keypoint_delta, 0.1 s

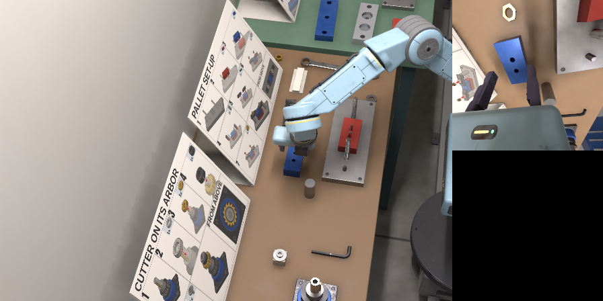R 96 1551 1116, 6 98 20, 97 -1 -24, 54. Base. Camera 1617, -6 81 59, 100 7 0

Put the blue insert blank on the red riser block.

R500506500499500499499500499 B500500500
